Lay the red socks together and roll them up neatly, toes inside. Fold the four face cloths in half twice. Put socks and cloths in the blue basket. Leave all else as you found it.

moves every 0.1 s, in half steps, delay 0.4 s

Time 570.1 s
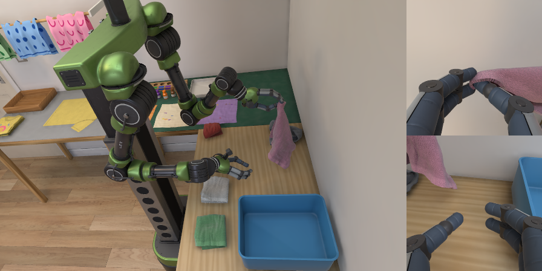C542 R504723442586550508514493401028t500477646i512522646m488522647e374694438 L544668480596516479481597486000t500507646i512495648m488495647e445705527

hold
hold
hold
hold
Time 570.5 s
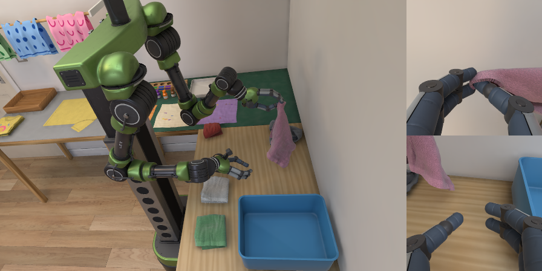C542 R504723442586550508514493401028t500477646i512522646m488522647e374694438 L544668480596516479481597486000t500507646i512495648m488495647e445705527

hold
hold
hold
hold
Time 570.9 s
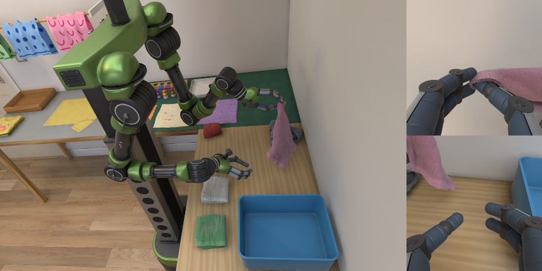C542 R504723442586550508514493401028t500477646i512522646m488522647e374694438 L544668480596516479481597486000t500507646i512495648m488495647e445705527

hold
hold
hold
hold
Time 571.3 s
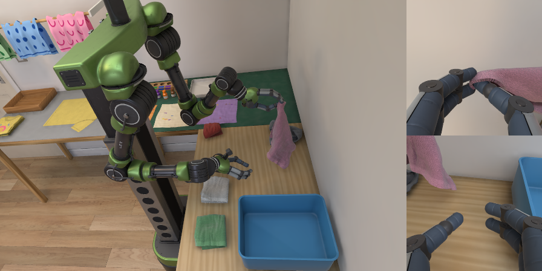C542 R504723442586550508514493401028t500477646i512522646m488522647e374694438 L544668480596516479481597486000t500507646i512495648m488495647e445705527

hold
R503500524500502500500i500499501 L497502500
R507500546500504500500 L497506500
R509502565503504500500 L497512500
R510502566503504500500 L497514500
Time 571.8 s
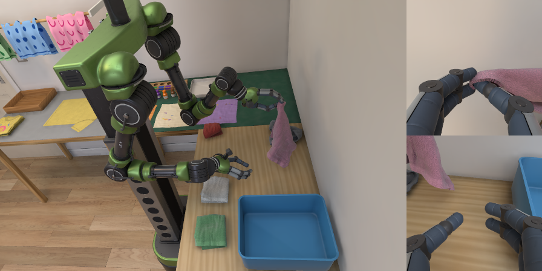C542 R504723442586550508514493401028t500477646i512522646m488522647e374694438 L544668480596516479481597486000t500507646i512495648m488495647e445705527

R512502567503504500500 L497514500
R513502565503506500500t500501500 L500514500
R514502564 L500516500
R515502559503504500500 L499518502
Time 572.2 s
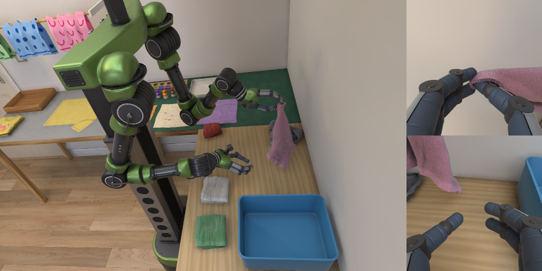C542 R505723449586550507512493401028t500477646i512522647m488522647e373694429 L544670480596516479481597486000t500507646i512495648m488495647e444706527

R516502557503504500500 L497518500
R516502555503506500500 L496518502
R517502553 L497518500
R516504550501504498500m500499500 L499516502
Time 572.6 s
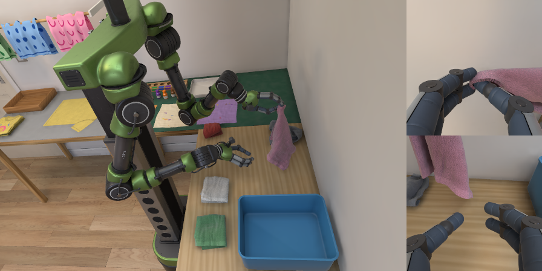C542 R508724460586550505509494401027t500478646i512522647m488522647e378696416 L544673479596516479481597486000t500507646i512495648m488495647e443706529

R517504549503504500500 L499516502
R517504546503506500500i500499500 L497516500
R518504544m500499500 L497516500
R519504543503504500500t500501500 L497514500
